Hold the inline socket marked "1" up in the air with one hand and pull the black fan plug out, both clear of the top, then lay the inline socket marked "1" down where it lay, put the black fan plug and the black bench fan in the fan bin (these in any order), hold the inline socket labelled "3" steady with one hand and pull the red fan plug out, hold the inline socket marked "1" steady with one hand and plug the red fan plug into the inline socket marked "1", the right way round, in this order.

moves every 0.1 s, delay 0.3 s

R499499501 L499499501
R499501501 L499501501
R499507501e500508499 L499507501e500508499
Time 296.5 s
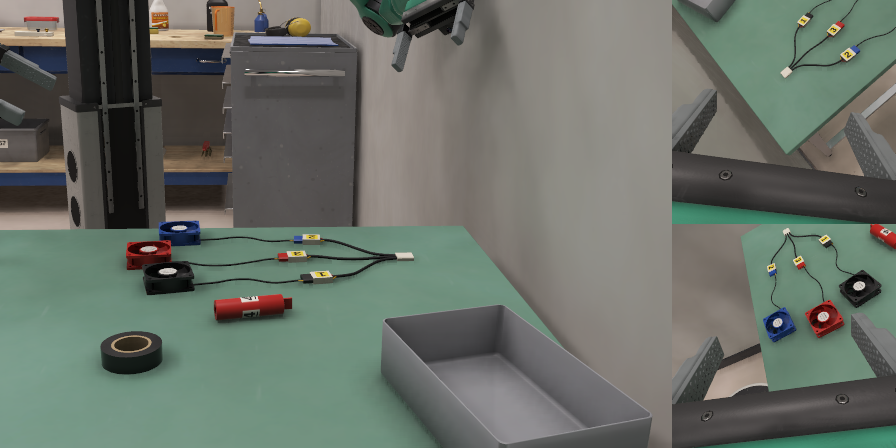C517 R402545524587548507495523403110e298531594 L538533578478565427431542558110e528521706

R500515501e500516499 L499514501e500516499
R500521501e501521500 L499520501e500521499
R499525500e501522501 L500525500e499522500
R499525501e501522501 L499525501e499523500
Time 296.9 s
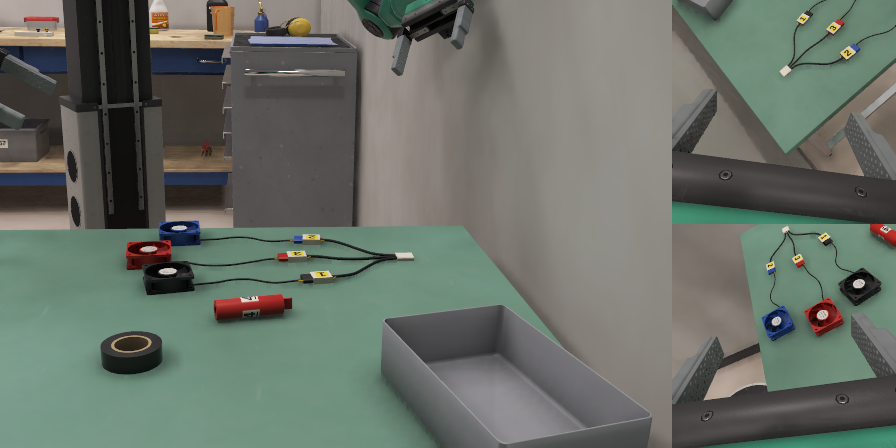C517 R402549524587548507495523403110e298535594 L538537579478565427431542558110e528524706

R499520501e500521500 L499520501e500522500
R499519501e500521499 L499519501e500521499
R499520500e500521499 L500519501e501521499
R500521500e501521499 L500520500e500521499
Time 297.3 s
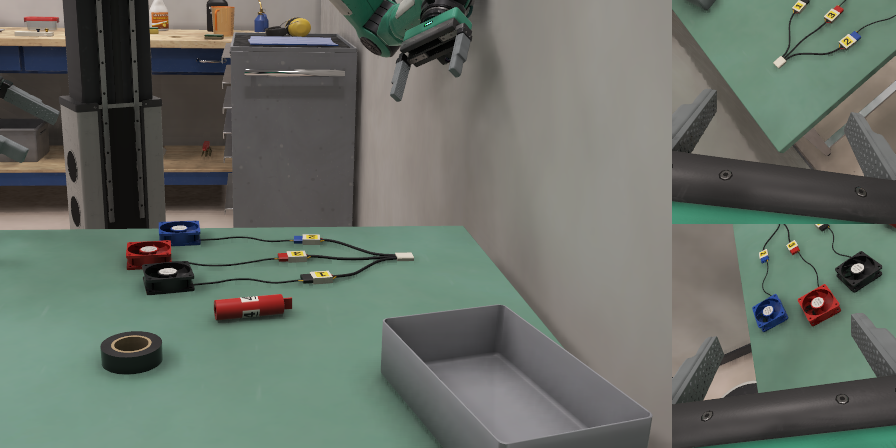C517 R402560524587548507495523403110e298544594 L538547578478565427431542558110e528534706

R500520501e501520499 L499520500e500520499
R499518501e500520500 L499518501e500520500
R499516501e500520499 L499516501e501519500
R499513501e499519498 L499513501e503518499
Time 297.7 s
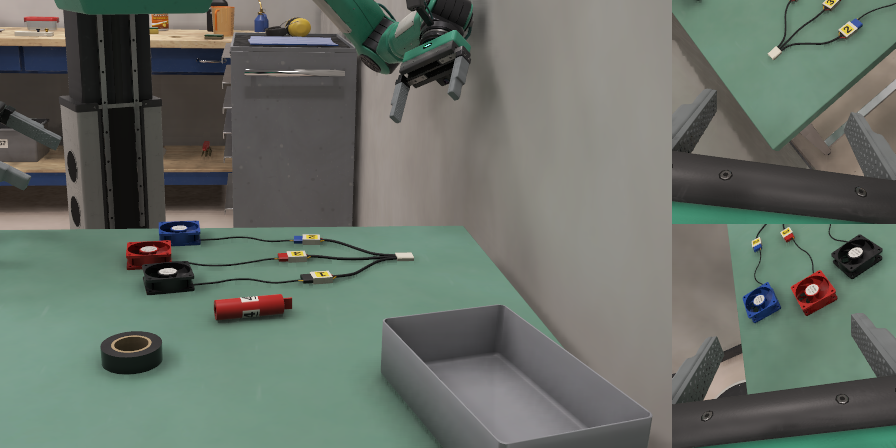C517 R402569524587548507495523403110e299553594 L538556578478565427431542558110e528543706

Re499512498 Le502511499
hold
hold
hold
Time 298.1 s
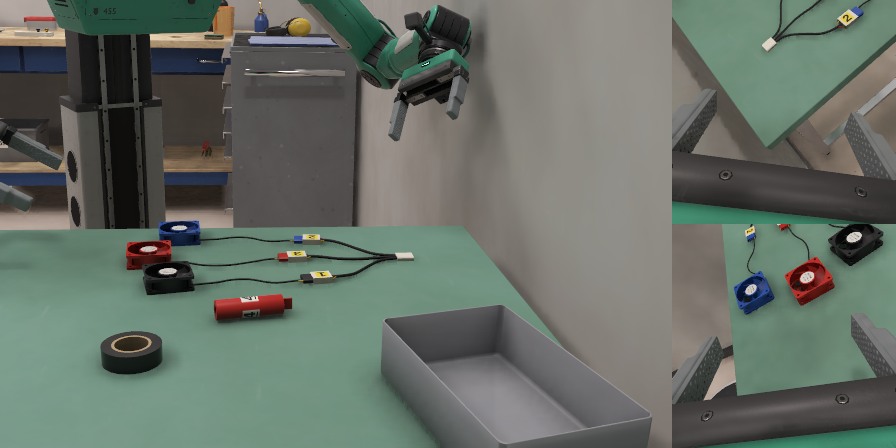C517 R402574524587548507495523403110e298561594 L538562578478565427431542558110e529550706

hold
R502501498498500500489 L496502496500501501500
R504501495496499501463 L491503490501503502492
R507501491493498501500 L486504482502505503500
R510502487490498502467 L481506475503507504486
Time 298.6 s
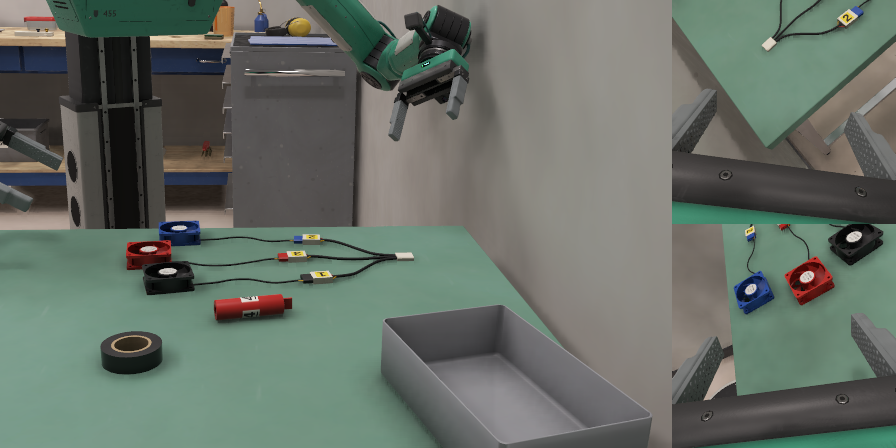C517 R402574524587548507495523403110e299561594 L537562578478565427431542558110e528550705

R511502486489498502500 L475508469504509505500
R510502486489499502484 L470510464504510506490
R508501490492499501500 L468510460504511506500
R505500494495499501500 L469510459505511507491
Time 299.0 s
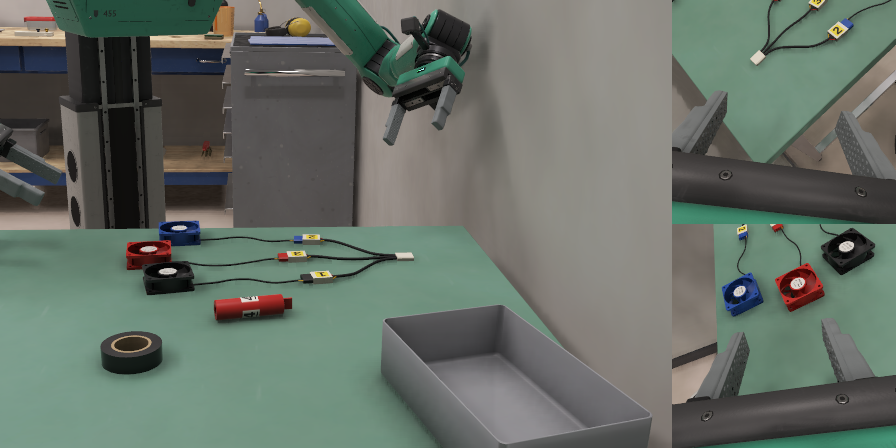C517 R406575520586551504498511401047e301562588 L531565569468566432434536566093e530554692

R502500497 L471510458505511507500
R500500500499500500500 L474511457505512507488
L477511456505513508500
L480511455505513508490
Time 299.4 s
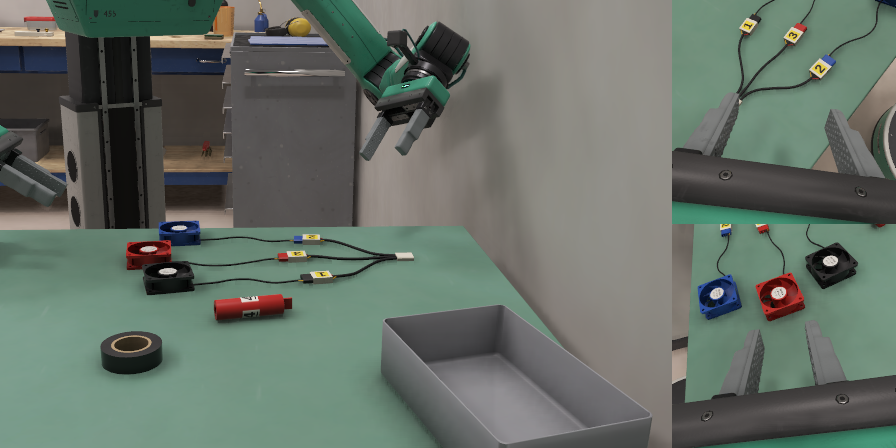C517 R409576515585553500499501400036e303563585 L517570551451566443443524578074e529558668

L484512455505513508500
L488511456505512507493
L490509462505511506500
L492507470504509505497
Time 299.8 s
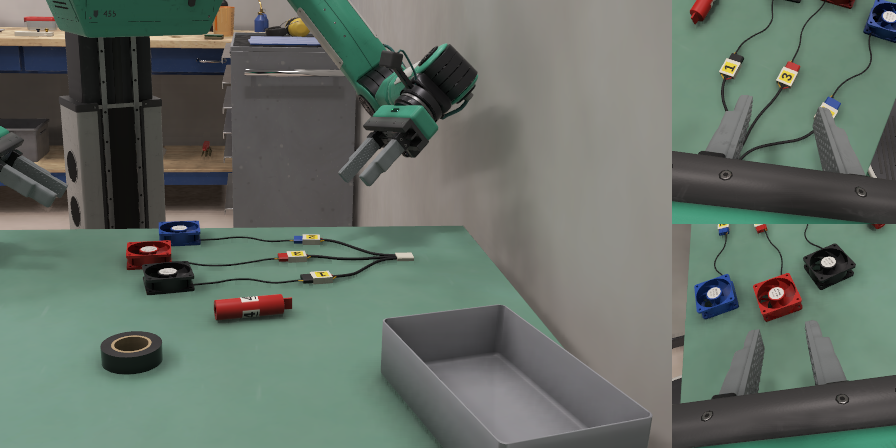C517 R409576515585553499499500400036e303563585 L508575531433563460457511590052e525555640

L494505479503506504500
L497503487502503502500
L499501495
hold
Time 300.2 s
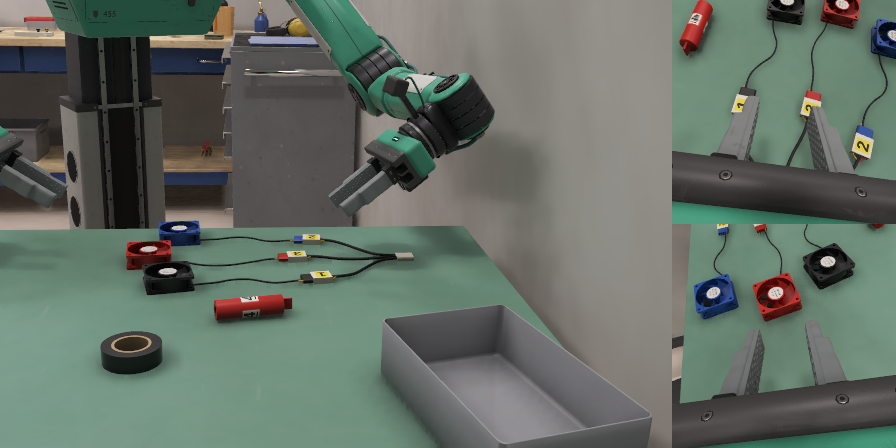C517 R409576515585553499499500400036e303562586 L503579515422558476471501596042e520546617

L501499502499500500500
hold
L500499501
hold
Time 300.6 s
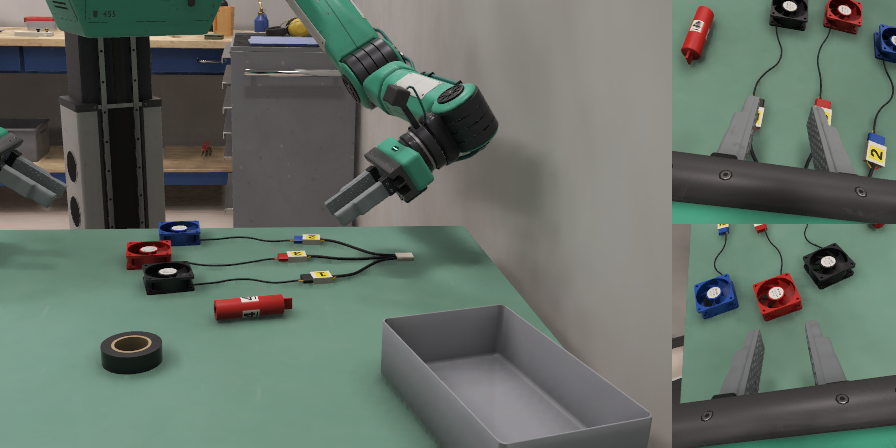C517 R409576515585553499499500400036e303562586 L503580513421557478473500596042e519545614

R500499501
hold
R500498502 L501498502
hold
L500499502
hold
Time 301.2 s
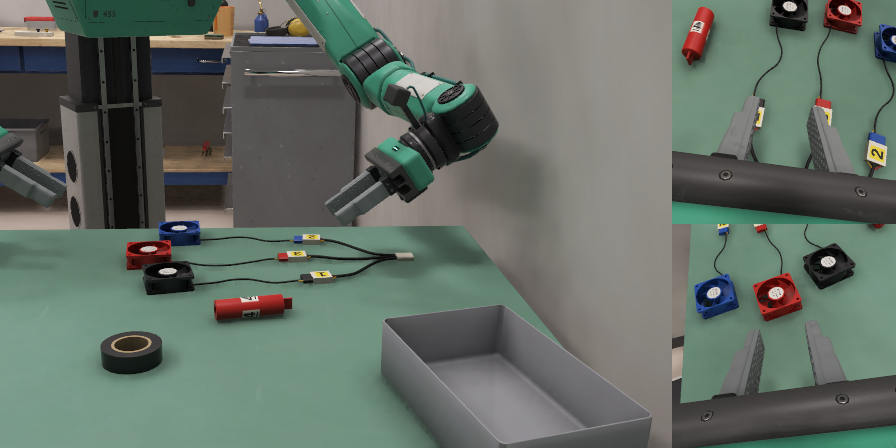C517 R409576515585553499499500400036e303562586 L503580513421557478473500596042e519545614

hold
L499499501
L498499501 B501500501
L495499502500501500500 B503501503
L493499502 B504501504
L491499501500501500500 B505501505
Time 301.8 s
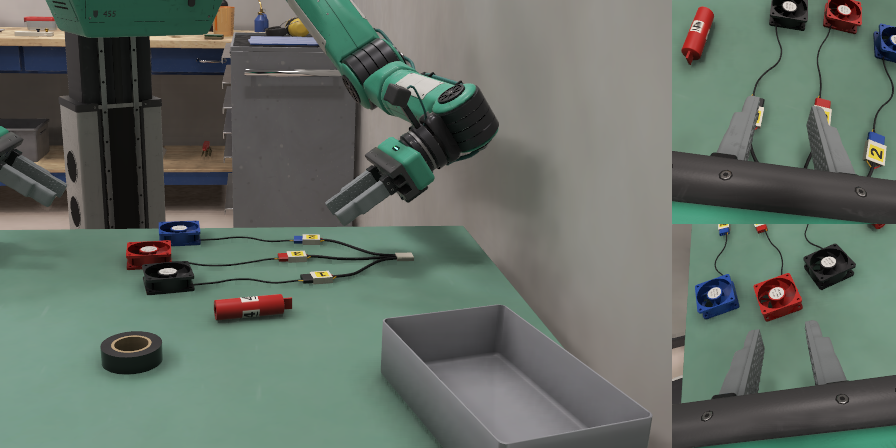C517 R409576515585553499499500400036e303562585 L503580513421557478473500596042e519545614

L489499501500501500500 B507502506
L486499502500502500500 B508503508
L485500502500502500500 B509503509
L483499502500502500500 B510503510
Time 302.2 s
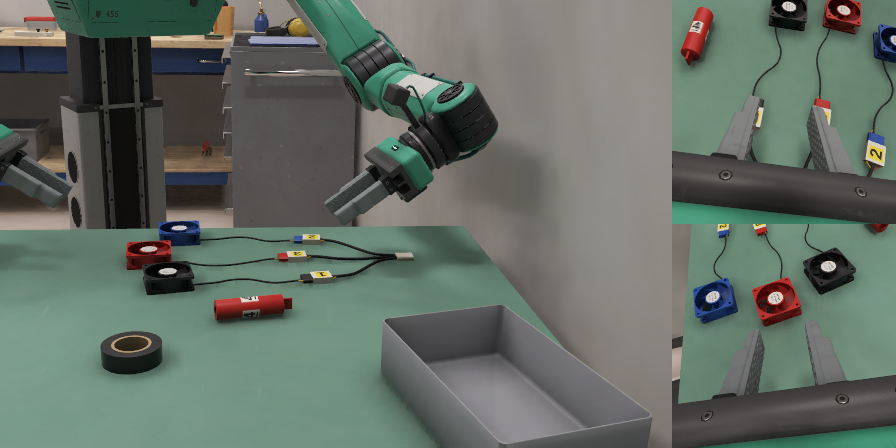C517 R413576514585553501500500400036e306562582 L502580513421557478473500596042e520546615

L481498501500502500500 B511503511
L479499501500502500500 B512503512
L478499502500503500500 B513503513
L477499502500503500500 B514504513
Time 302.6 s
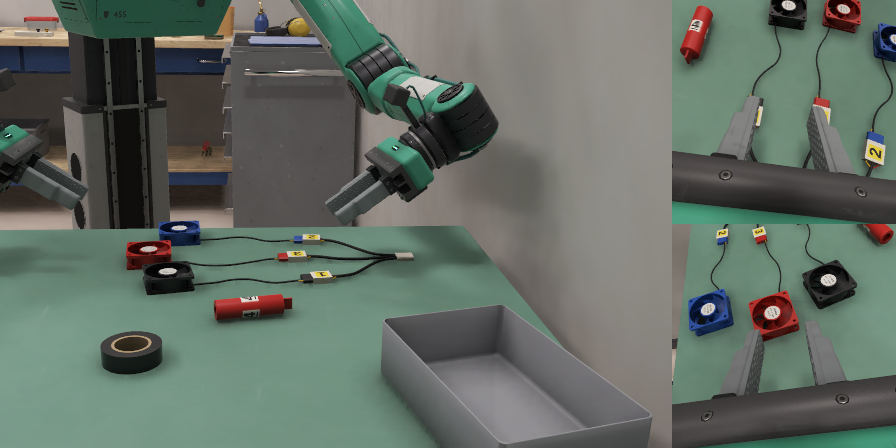C517 R420576512585553503503500400036e311562577 L503580513421558478474500596042e522548615

L475499502500503500500 B515504514
L475499502500503501500 B515504514
L474499502499503500500 B515505515
L473499502499503500500 B516505516
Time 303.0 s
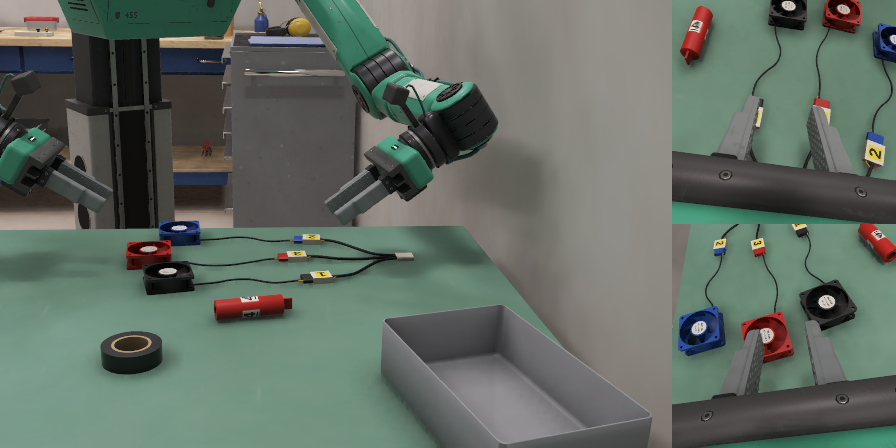C517 R430576508585553506507500400036e319562569 L502580513421558479474500596042e524550616

L473498503500503500500 B516504516
L473499502500503500500 B516504516
L472499501500503500500 B516505516
L473499502500503501500 B516505515
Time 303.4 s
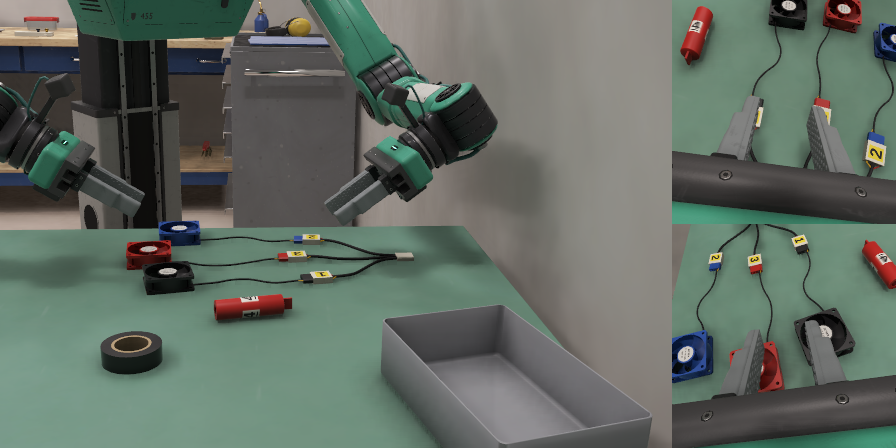C517 R442576505584553510512500401036e328562560 L503580513421558478473500596042e527553617

L474498502500504501500 B516504515
L474499502500503500500 B516504515
L475499502500503500500 B515504514
L476499502500503500500 B514504514
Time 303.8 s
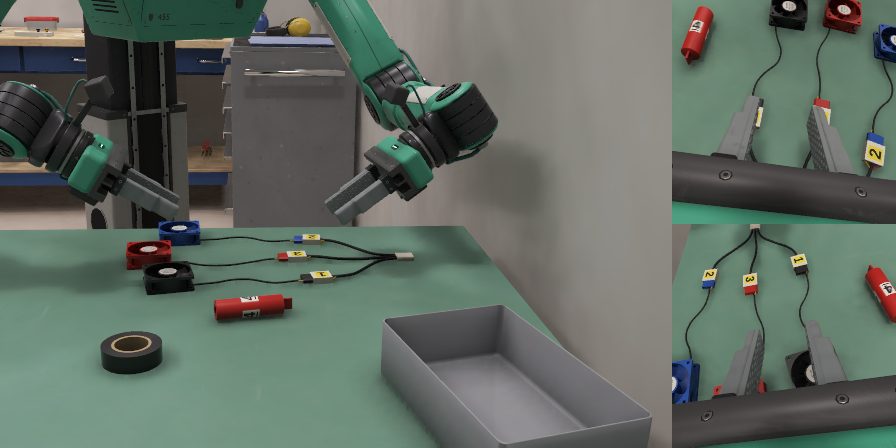C517 R454576503584553514516500401036e338562552 L503580513421557478473500596042e530556617

L477498502499503500500 B513504514
L479499502499502500500 B512504512
L481499502500502500500e496501497 B512504511
L482499501500502500500 B511503511
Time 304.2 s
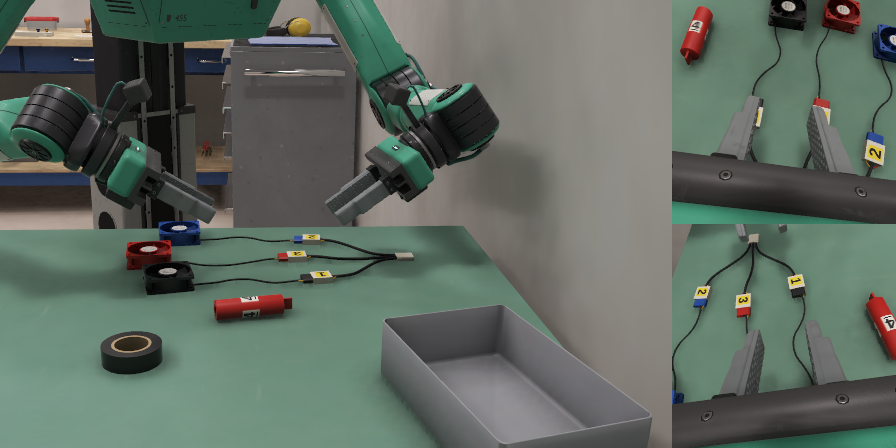C517 R466576501583553518521500402036e347562545 L503580513421557479474500596042e532558617

L484499501500502500500 B510502510
L485499502500502500500 B509502508
L487499502 B507502507
L489499502500501500500 B506502506
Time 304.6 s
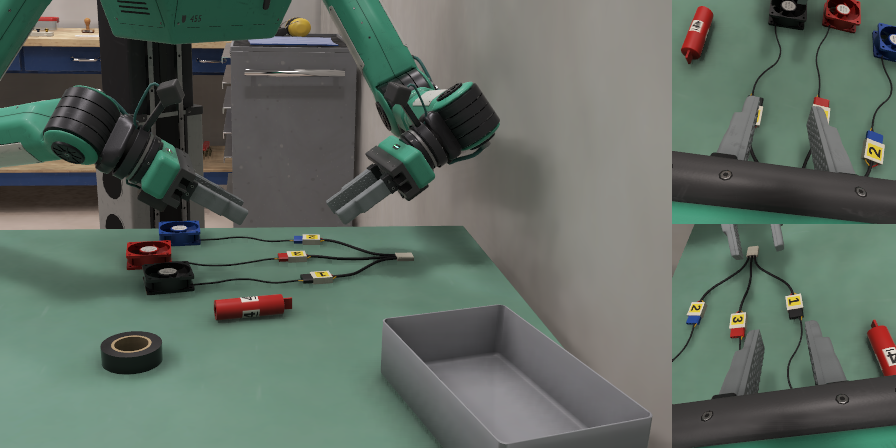C517 R475576500582553521524500403036e355563540 L503580513421557478473500596042e535558617

L492498502 B505502505
L495498501500501500500 B503501503
L497499501 B502500502
hold
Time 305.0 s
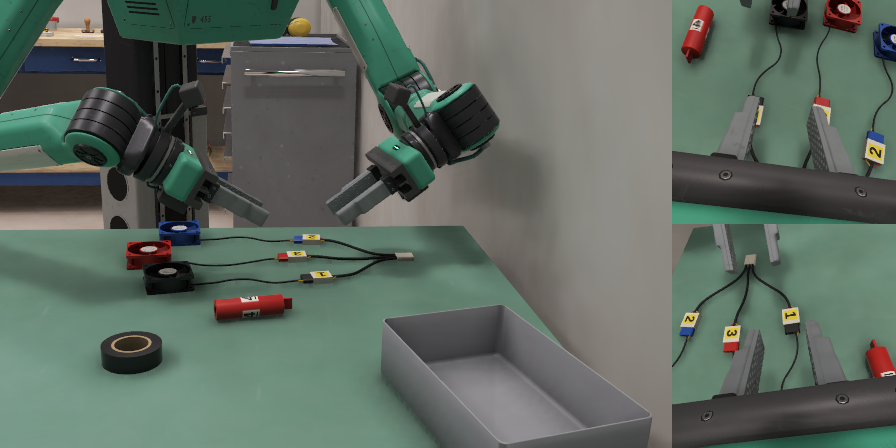C517 R480576499582553522526500403036e359563538 L503580514421558478473500596042e536559617

hold
L500499502
hold
hold
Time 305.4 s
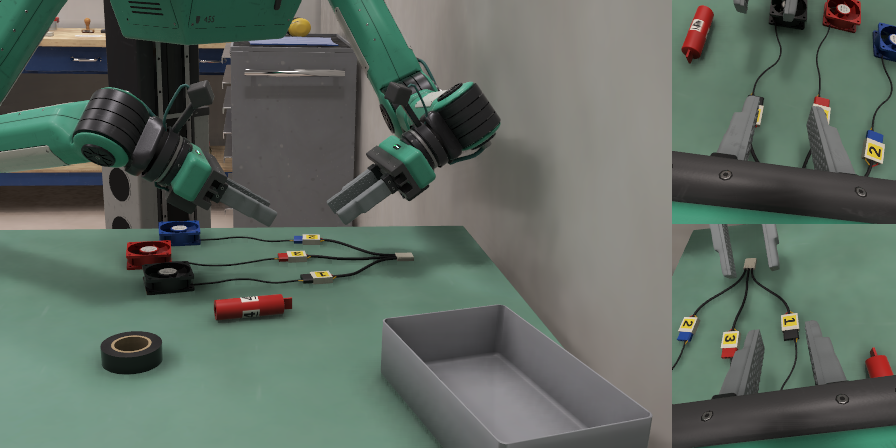C517 R481576499582553523527500404036e360563537 L503580513421558478473500596042e536559617

hold
R502501501 L502501497
R504504501 L506504493
R505505501 L509507489
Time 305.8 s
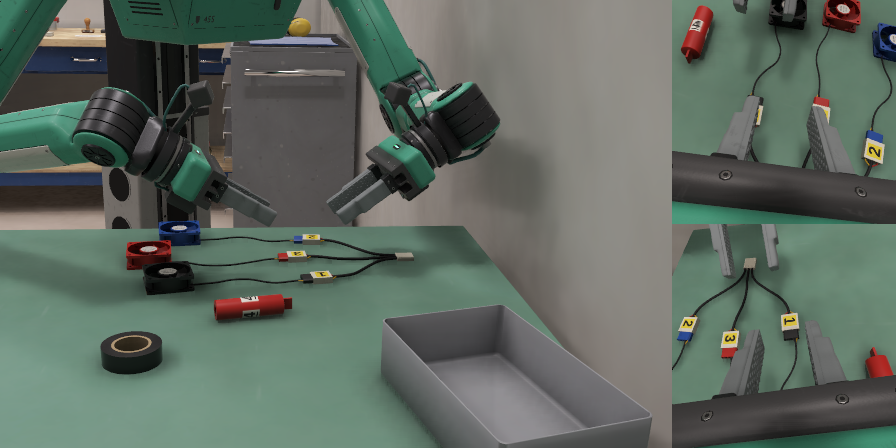C517 R481576499582553523527500404036e360563537 L503580513421558478473500596042e536559617

R505504501 L511509486
R503502501 L510508488
L507505492
L503502496
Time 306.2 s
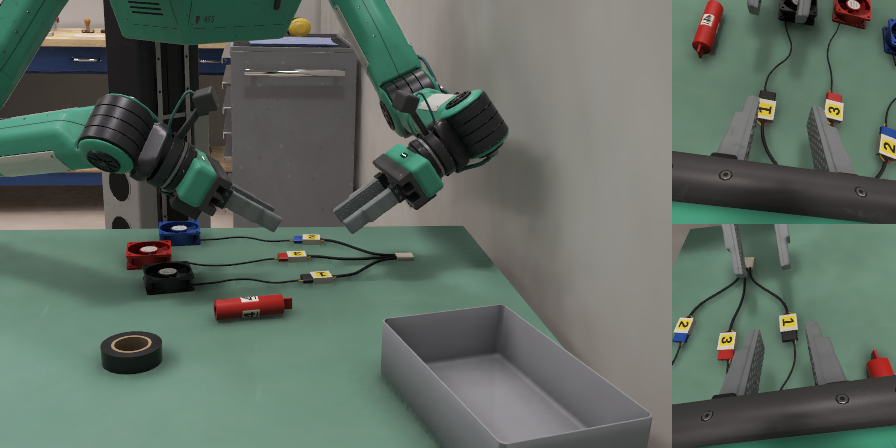C517 R483578499582553523527500404036e361564537 L507583508421557479474500596042e536556612

hold
hold
L500499502
hold
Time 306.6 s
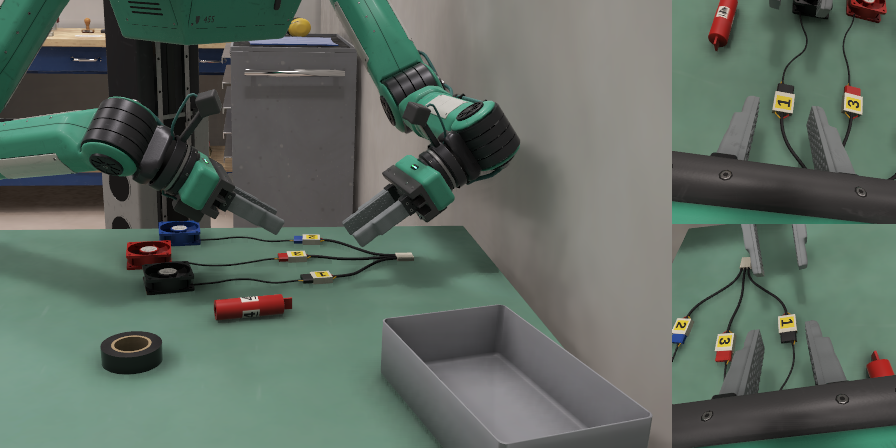C517 R484578499582553523527500404036e362564537 L509585506421557478474500596042e536554609

hold
L496503501
L491508501500501500496
L485514500
L483519499499501500500
L486521499
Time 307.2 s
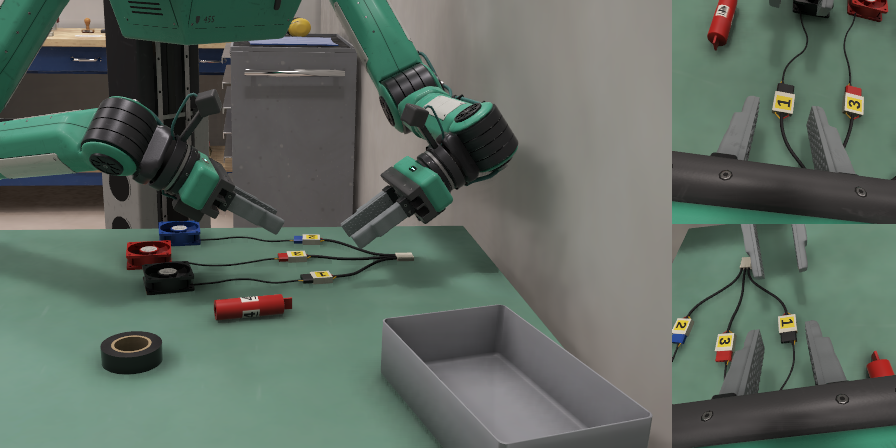C517 R484578499582553523527500404036e362564537 L507587506421558479474500597038e535555609

L490519499
L492514499
L494510500
L497505501500500500500
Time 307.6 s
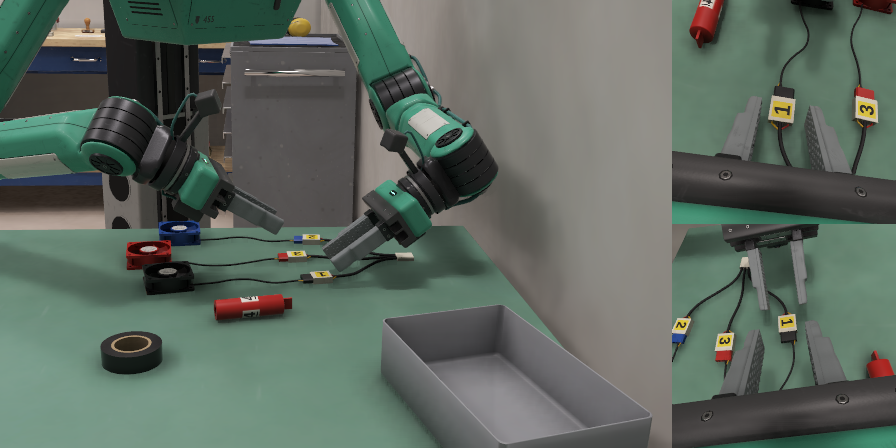C517 R484578499582553523527500404036e362564537 L501595505421557479475500597038e530556608

hold
hold
L500499501500500500495
hold
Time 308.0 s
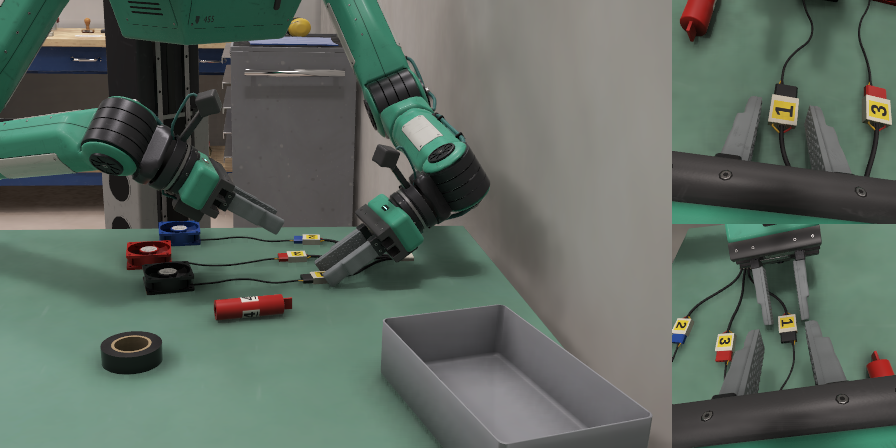C517 R484578499582553523527500404036e362564537 L499598504421557479475500597038e528557607

hold
hold
L500499501500500500467
hold
hold
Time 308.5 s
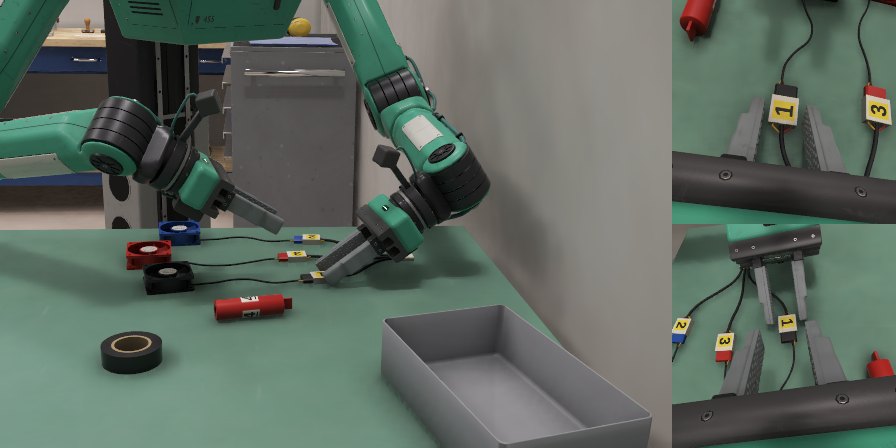C517 R484578499582553523527500404036e362564537 L499598504421557480475500597033e528556607

hold
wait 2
R505501504500500499500 L500495502
R511503506500501498500 L500489502
R514503507500502498500 L500482502
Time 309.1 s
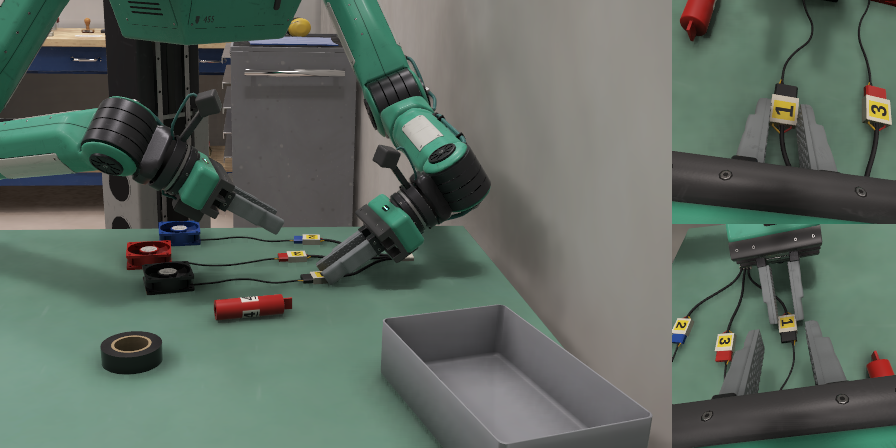C517 R484578499582553523527500404036e362564537 L499598504420557480475500597023e528556607

R512502507500502498500 L501477502
R507501505 L504475502
L505476503
L505481502
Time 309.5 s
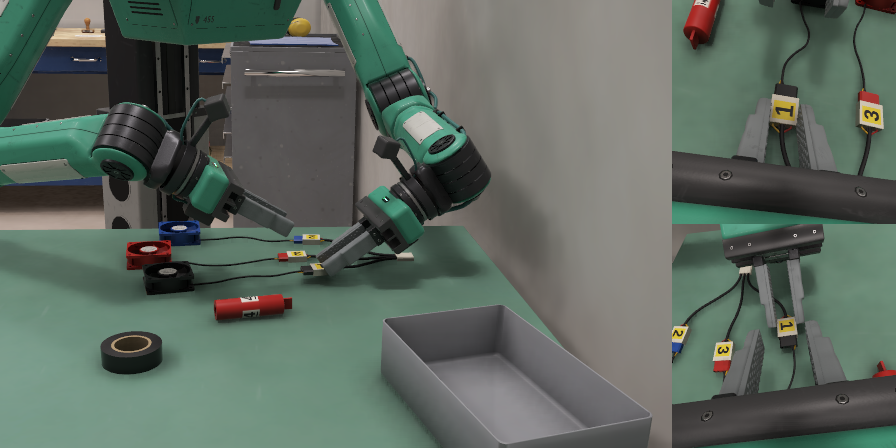C517 R488580501583551522525500403036e365566539 L499593504421557480475500597023e530556608

L503487502
L502493502
hold
hold
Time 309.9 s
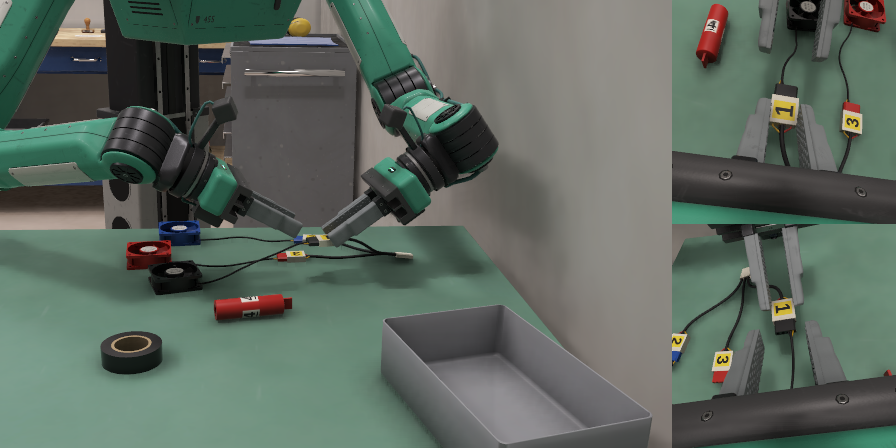C517 R489580501584550521525500403036e365567539 L502584505421557480475500597023e532555608

hold
R504501502
R509503504500500499500
R512505505
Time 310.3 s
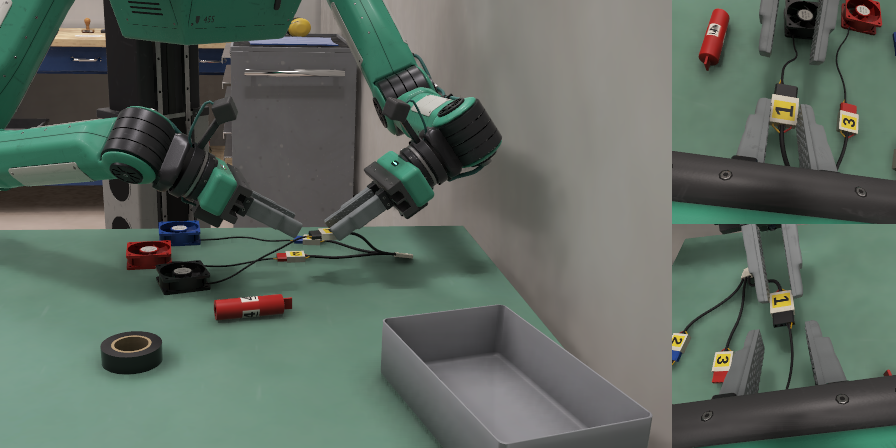C517 R489580501584550521525500403036e365567539 L502583505420557480475500597023e532555608

R513506505500500499497
R511505504
R509504504
hold
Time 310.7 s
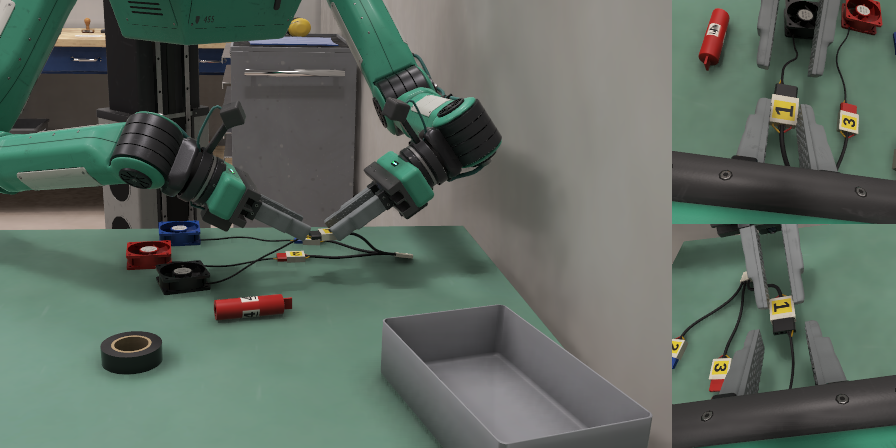C517 R493582502584549521524500403036e369569539 L502583505421557480475500597023e532555608

R501500502
hold
R500499501500500500496
hold
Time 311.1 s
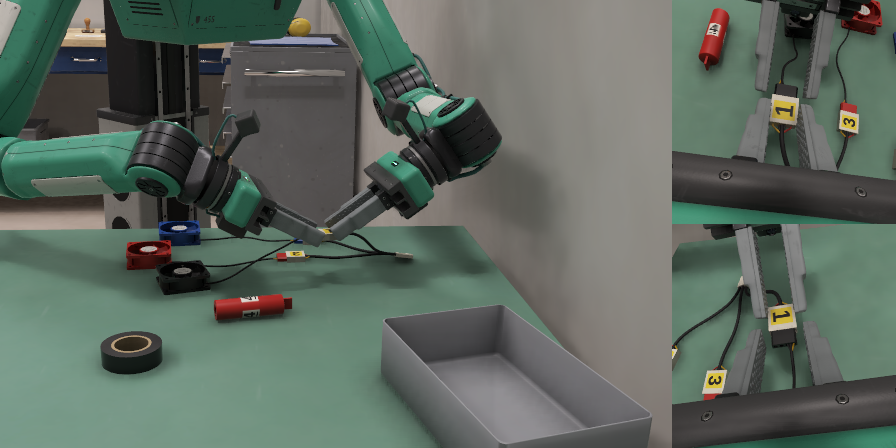C517 R497584503585549521524500403033e371570540 L502583505420557480475500597023e532555608

hold
hold
R500499502500500500471
hold
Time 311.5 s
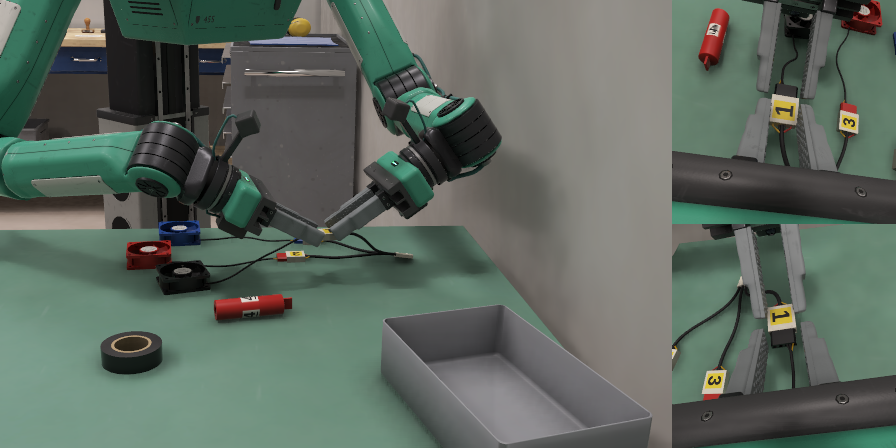C517 R497584503585549521524500403029e371570540 L502583505420557480475500597023e532555608

hold
hold
hold
hold
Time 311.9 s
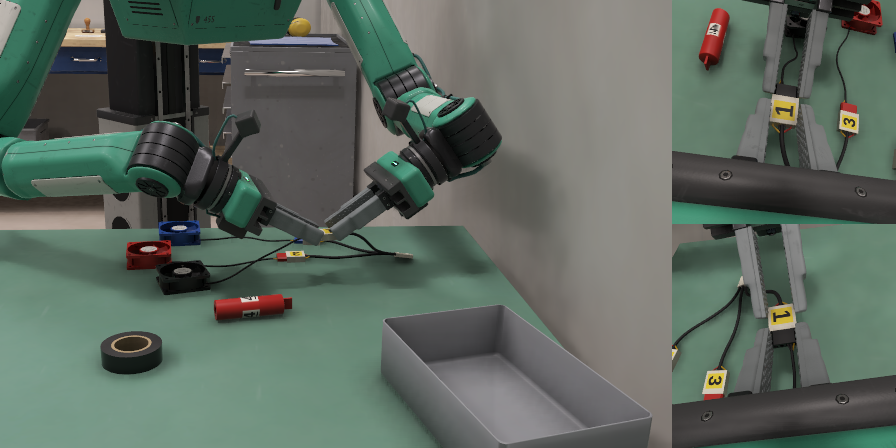C517 R497584503585549521524500403020e371570540 L502583505421557480475500597023e532555608

R497499500 L501499502
R495499500 L502498502
R493499499 L504499503
R492499498 L506499503
R493500497499497501500 L507499503500500499500
R494500496499496501500
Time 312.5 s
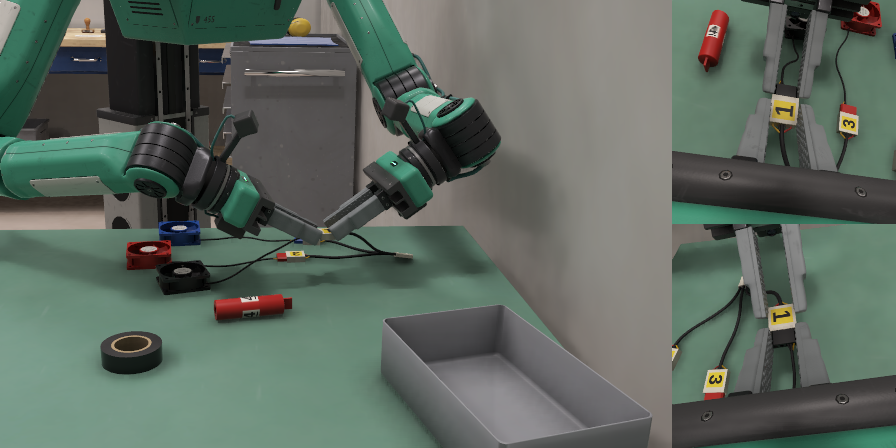C517 R496584503585548522525500403020e371569540 L501583505420556480475500597023e532556608

R494500499500502501500
R493500503500508501500 L508499504
R493499500499502501500
R494499496499494501500
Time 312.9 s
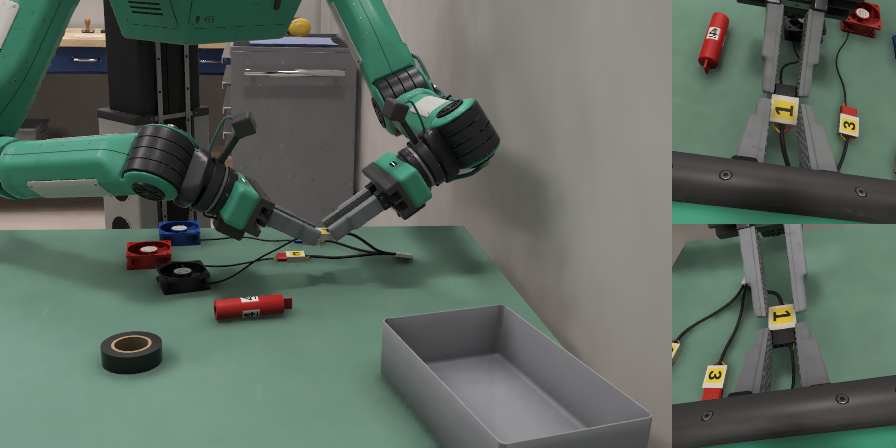C517 R496584503585548523526500404020e370569539 L501583505420556480475500597023e532556608

R494500497500499501500
R493500501500507502500 L509500502
R493499500499502501500
R495498496499493501500
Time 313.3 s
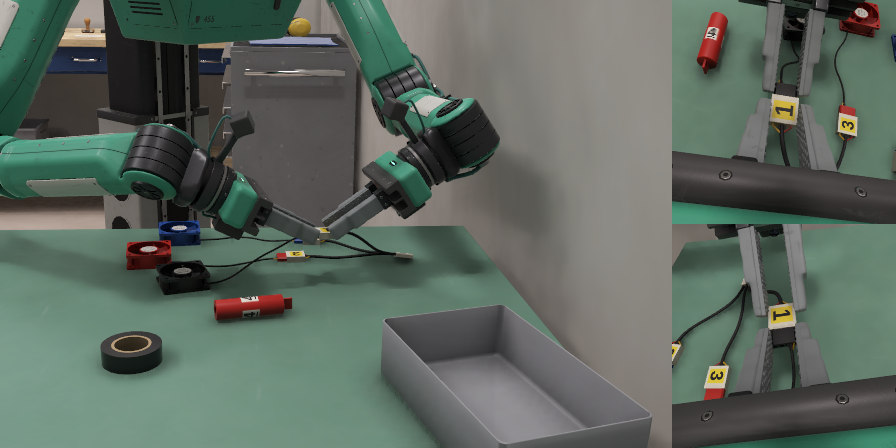C517 R495584503585547523526500403020e370569539 L501583505420556480475500597023e532556608

R494499498500498501500
R493500501500506501500
R493499500499502501500
R495498497499494501500
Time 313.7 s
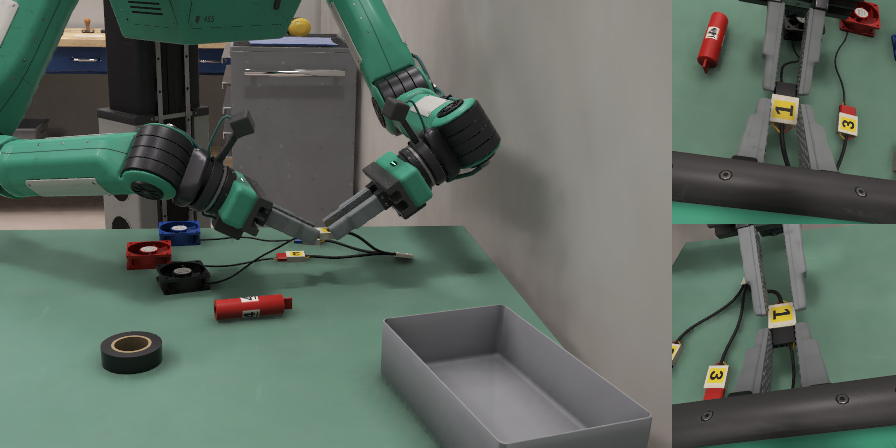C517 R495584503585548523526500403020e370568538 L501583505420556480475500597023e532556608

R494500498500498501500
R493500501500506501500
R493499500499502501500
R495498497499494501500
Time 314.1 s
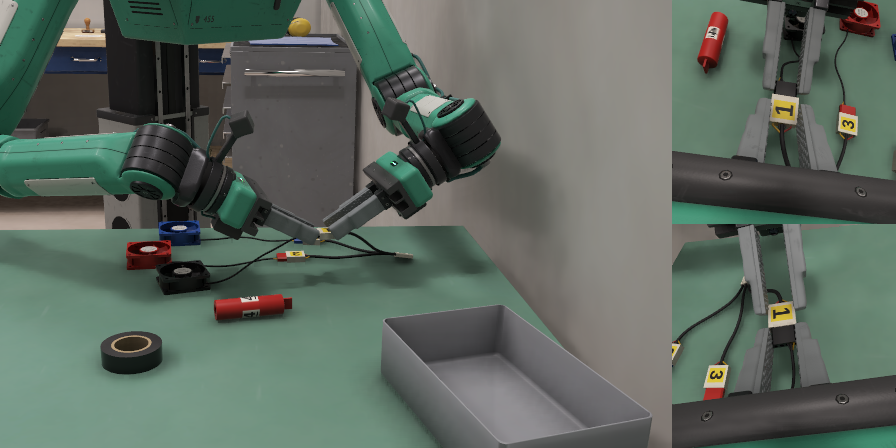C517 R495584503585547523526500403020e369568538 L501583505420556480475500597023e532556608

R497499499500498501500
R499499504500506501500
R499499503500502500500 L500499502
R500498498500494500500
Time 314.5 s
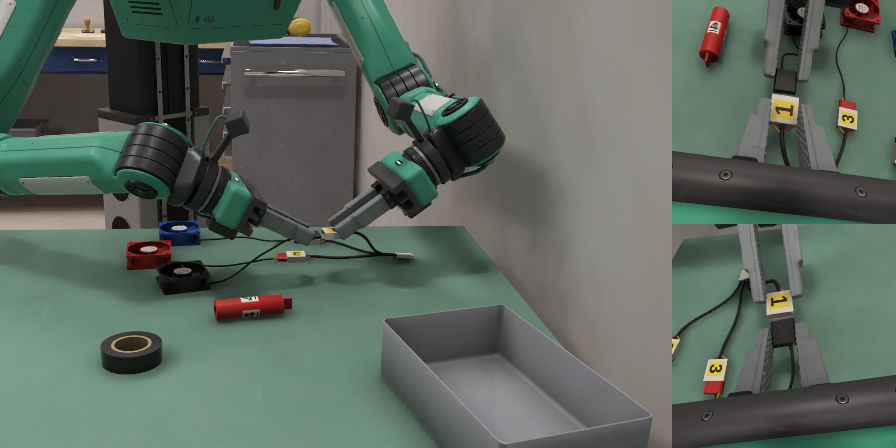C517 R494584502585549522526500403020e368567538 L503583505421557480475500597023e533555608

R500499497500495500500
R499500501500502500500
R499499504
hold
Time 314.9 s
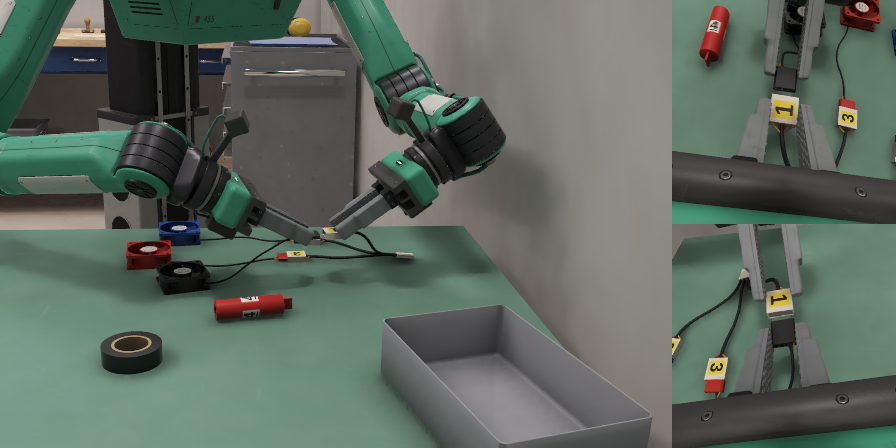C517 R493584501584549524527500404020e368567536 L503584505421557480475500597023e533555609

hold
hold
L500499501
hold
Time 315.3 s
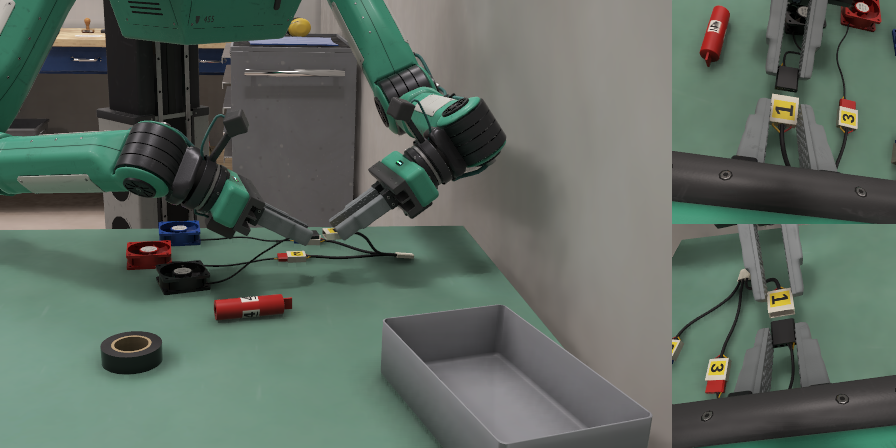C517 R493584502585549521524500403020e367567538 L503583505421557480475500597023e533555609

R498500500499501501500 L498500502
R497501498499502503500 L496505501
R495503494499503506500 L492511499
R492506490498505509500 L489518498
